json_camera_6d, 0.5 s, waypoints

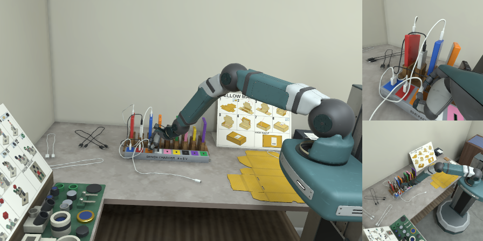R -154 128 1437, -60 76 24, -14 -40 91, 4, tips 20 32 108, 18 58 110, 6 45 63. Base. Camera 707, 10 -93 -37
{"arm": {"position": [-0.154, 0.128, 1.437], "rotation": [-0.785, -0.511, -0.350, -0.143, -0.400, 0.905], "gripper": 0.004, "thumb": [0.020, 0.032, 0.108], "index": [0.018, 0.058, 0.110], "middle": [0.006, 0.045, 0.063]}, "base": [0.000, 0.000, 0.000]}

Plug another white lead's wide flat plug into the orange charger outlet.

{"arm": {"position": [-0.154, 0.135, 1.437], "rotation": [-0.785, -0.495, -0.374, -0.160, -0.420, 0.893], "gripper": 0.000, "thumb": [0.021, 0.062, 0.085], "index": [0.025, 0.029, 0.085], "middle": [0.006, 0.045, 0.063]}, "base": [0.000, 0.000, 0.000]}
